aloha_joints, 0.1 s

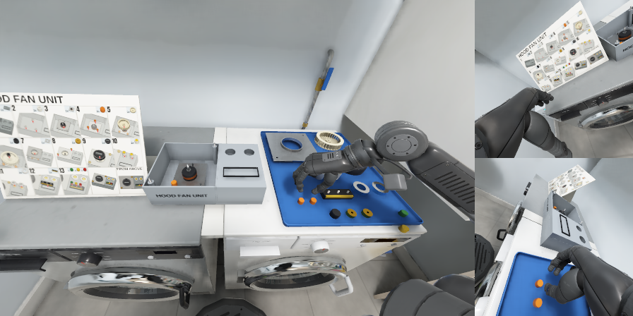R joints 145 104 -119 130 105 -74 -20, 329 -335 80, 1 0 -100, 65 76 1, 23, tips 15 28 125, 24 66 125, 6 66 126, -10 40 65, -21 39 60. L joints 126 100 -76 124 97 -92 20, 330 421 205, 0 0 -100, -100 9 0, 96, tips 15 12 123, 21 -106 124, 4 -106 125, -13 -107 122, -28 -104 102. Torso joints 203. Base. Head -20 35. Camera 140 -30 444, 69 -28 -67, -34 -94 5
[2.192, 1.745, -1.321, 2.155, 1.696, -1.611, 0.347, 1.00, 0.015, 0.012, 0.123, 0.021, -0.106, 0.124, 0.004, -0.106, 0.125, -0.013, -0.107, 0.122, -0.028, -0.104, 0.102, 2.524, 1.820, -2.083, 2.265, 1.838, -1.292, -0.355, 0.24, 0.015, 0.028, 0.125, 0.024, 0.066, 0.125, 0.006, 0.066, 0.126, -0.010, 0.040, 0.065, -0.021, 0.039, 0.060, 0.203, 0.000, 0.000, 0.000, -0.350, 0.610]

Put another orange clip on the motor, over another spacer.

[2.193, 1.744, -1.320, 2.155, 1.696, -1.613, 0.347, 1.00, 0.015, 0.012, 0.123, 0.021, -0.106, 0.124, 0.004, -0.106, 0.125, -0.013, -0.107, 0.122, -0.028, -0.104, 0.102, 2.492, 1.844, -2.105, 2.270, 1.805, -1.266, -0.385, 0.24, 0.015, 0.029, 0.125, 0.024, 0.065, 0.126, 0.006, 0.065, 0.126, -0.010, 0.040, 0.065, -0.022, 0.039, 0.060, 0.202, 0.000, 0.000, 0.000, -0.350, 0.610]
